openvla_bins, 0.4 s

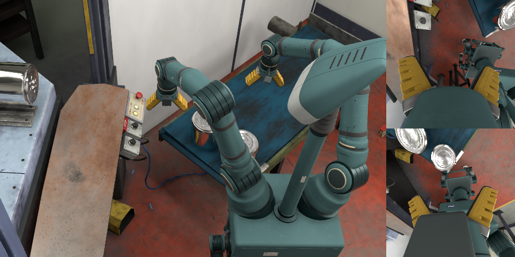R 279 -175 1892, -6 64 76, 100 2 6, 87. L -97 -75 1753, -6 64 76, 100 2 6, 87. Camera 1812, 6 -64 -76

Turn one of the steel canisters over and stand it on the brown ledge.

141 144 157 120 92 147 181 135 144 169 140 163 142 178
